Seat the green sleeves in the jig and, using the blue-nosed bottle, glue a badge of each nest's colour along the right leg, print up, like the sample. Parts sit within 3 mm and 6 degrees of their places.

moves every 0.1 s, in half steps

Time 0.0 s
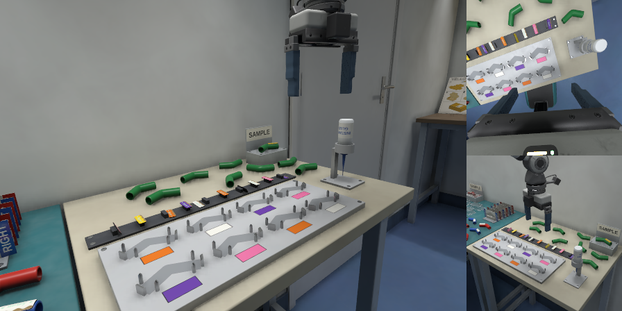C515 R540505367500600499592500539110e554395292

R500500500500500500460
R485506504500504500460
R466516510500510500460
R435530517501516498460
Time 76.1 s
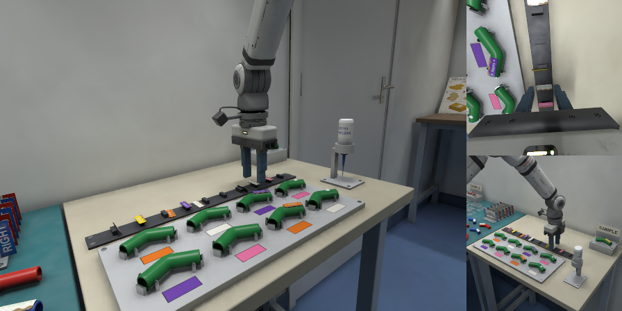C515 R511555395500600499440500580041e533428335

R500508500
R500514497
R500514497
R500510500500500500492
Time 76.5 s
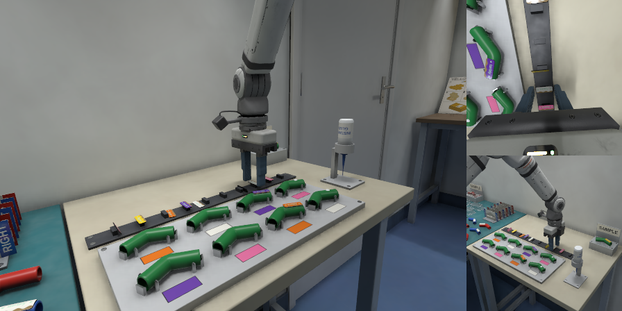C515 R511557394500600499440500580041e533429336

hold
R500502500
R500500500500500500497
hold
R500494500
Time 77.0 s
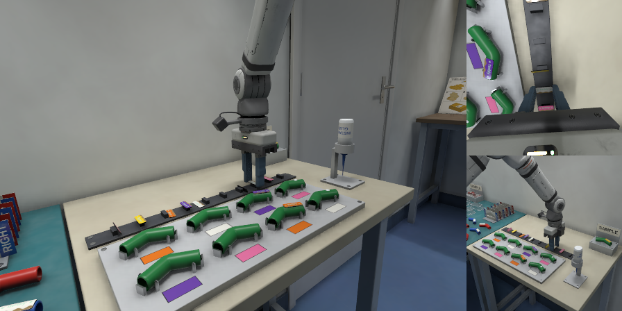C515 R511557395500600499440500580033e533430336

R501488498500502500496
R506472495500512500509
R517460487500526500500
R533462475500552500500
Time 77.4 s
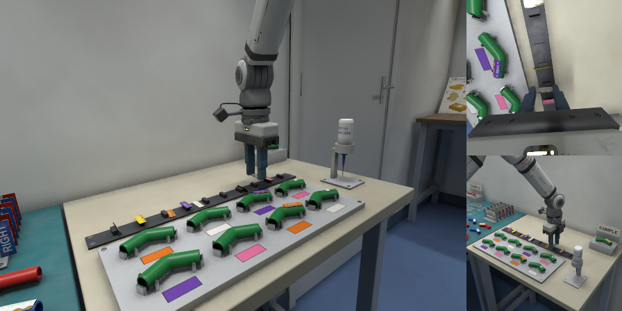C515 R513551393500600500450500587033e534426333

R548476461498578499500
R558490455498594499500
R560496455500598500500
R560500455500598500500
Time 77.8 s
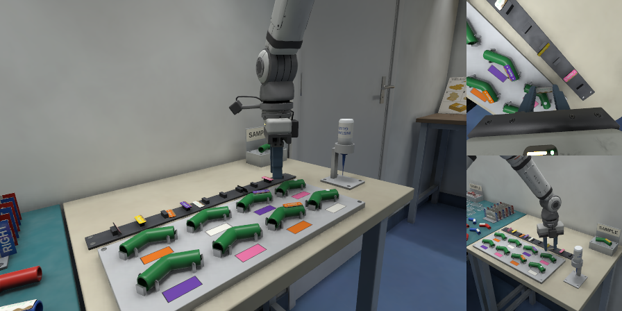C515 R524549384500600500513500599034e540419328

R562500453498600499500
R560500455498600499500
R560500455500600500500
R559500454500598500500
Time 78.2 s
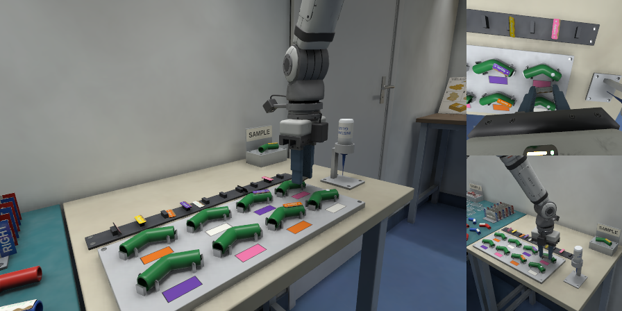C515 R537549375500600500574500567034e546414325

R558500455500594500500
R550502462498580499500
R537506473498562499500
R521510485500534500500
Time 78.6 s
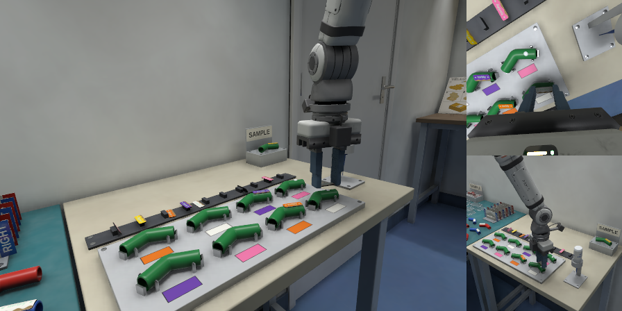C515 R546550368500600499598500522034e552411322

R506514495500512500500
R501512498
R499508502
hold
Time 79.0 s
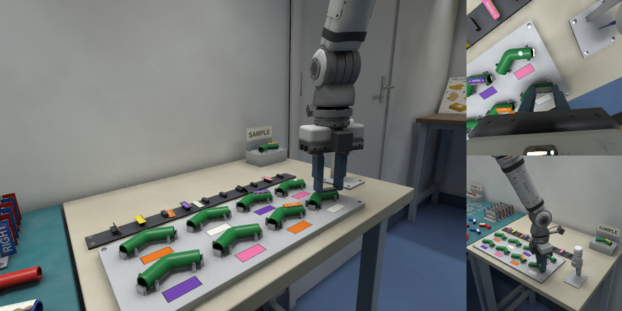C515 R546552368500600499598500520034e552412323

R500500500
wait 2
R500500500500500500510
R500500500500500500507
hold
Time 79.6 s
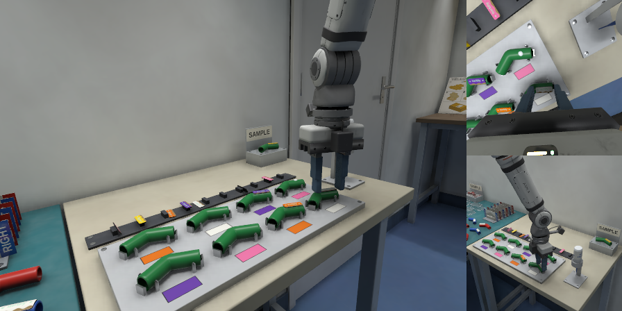C515 R546552368500600499598500521043e552412323

hold
R500498500
R500492500
R495488506500488500500
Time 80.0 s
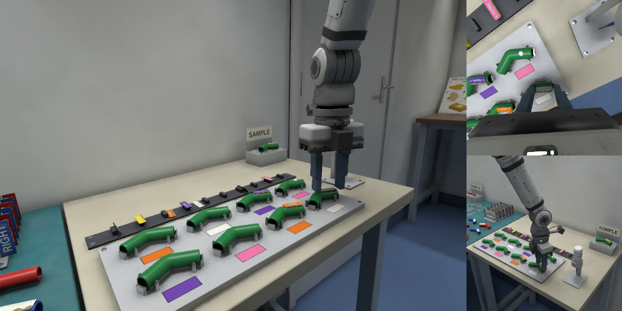C515 R546551368500600499598500521041e552412323

R484486518500468500500
R473492533500442500500
R464496546500420500500
R458500554500408500500
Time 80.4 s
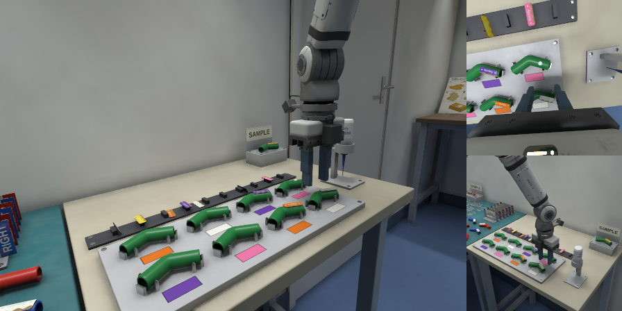C515 R540550376500600499579500561041e550413324

R456500557500404500500
R456500557500402500500
R456498557500402500500
R456498557502402501500
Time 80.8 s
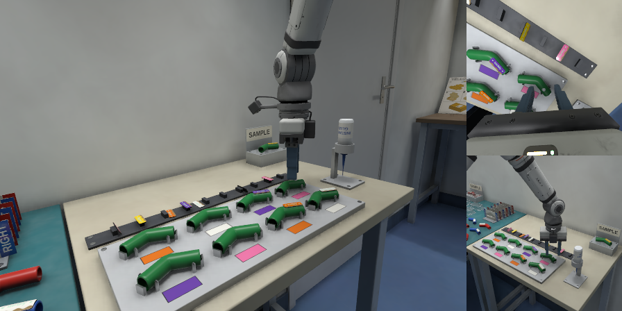C515 R531550387501600499523501597041e545419329

R456500557502402501500
R457502555502402501500
R458506554500404500500
R464514546500420500500
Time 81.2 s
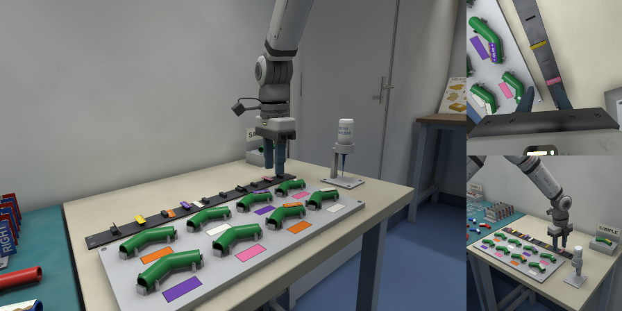C515 R522551398500600499457501590041e540425334

R476524532500444500500
R487524518502468501500
R494514505
R497504500
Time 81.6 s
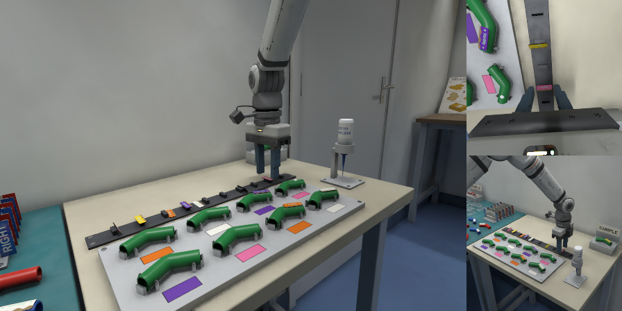C515 R520555401500600499440500580041e538430338

R500500500500500500500
hold
hold
R500506500
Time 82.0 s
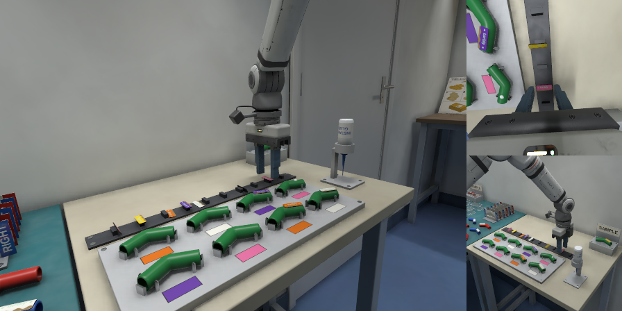C515 R520555401500600499440501580041e538431338

R500512500
R500514500
R500510500500500500492
hold
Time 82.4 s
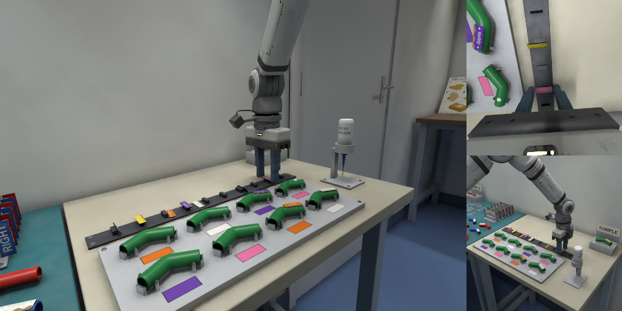C515 R520557401500600499440501580041e538432339

hold
hold
R500498500500500500497
R500494500
R501488498500502500500
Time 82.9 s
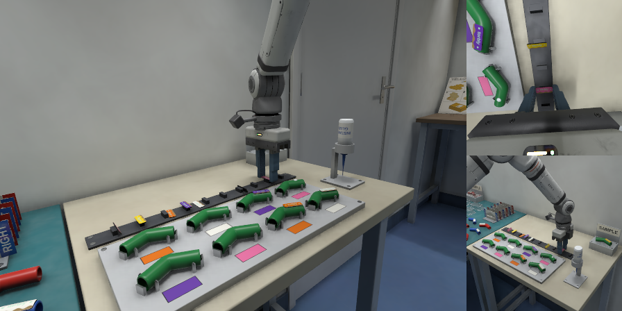C515 R520557402500600499440501580033e538432339

R504474495500512500496
R509460492500528500509
R513462485500554500500
R519476477500578500500
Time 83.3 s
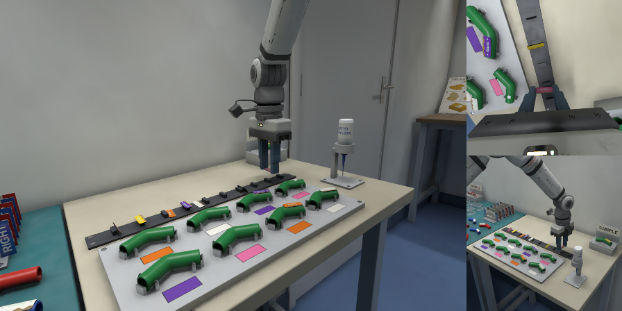C515 R521551400500600499457500590033e539427336

R523490472500592500500
R524496471500596500500
R524500471500598500500
R523500472500596500500
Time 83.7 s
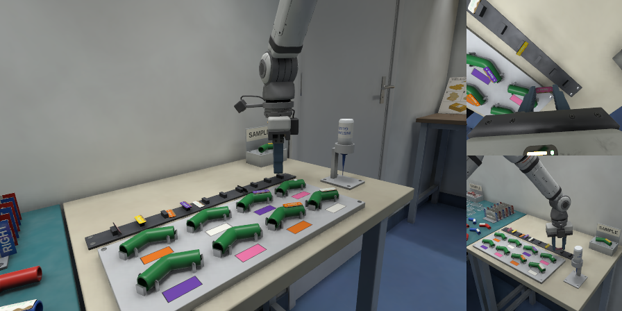C515 R526549394500600500521500598034e542423333

R523500472498596499500
R521500471500596500500
R523500472500598500500
R523500472500594500500
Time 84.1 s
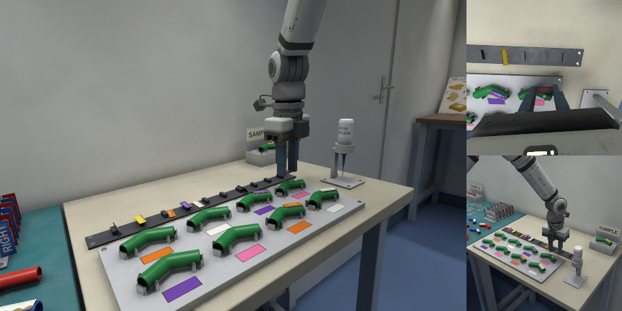C515 R530549389500600500578500563034e544420330

R521502475500582500500
R514506481500566500500
R508510489500538500500
R504514495
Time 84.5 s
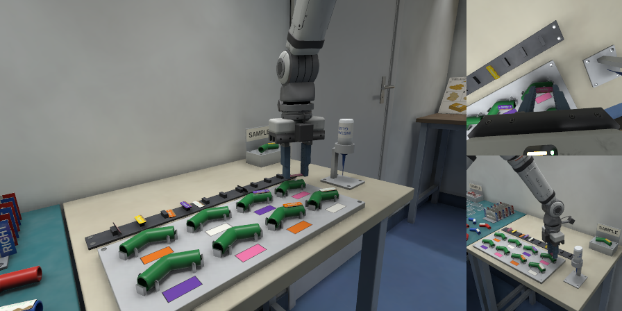C515 R534551385500600500598500521034e546418329

R501512498500502500500
R500508500
hold
hold
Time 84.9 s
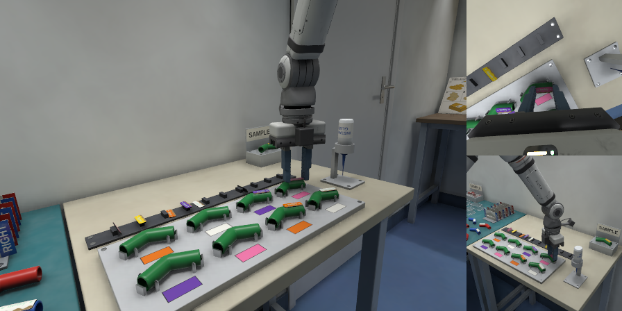C515 R534552385500600500598500520034e545419330

hold
R500500500500500500510
R500500500500500500507
hold
hold
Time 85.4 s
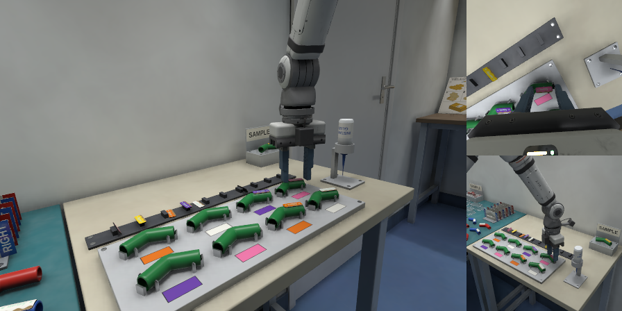C515 R534552385500600500598500520042e545419330

R500496500
R500492500
R504484501500488500500
R514476505500470500500
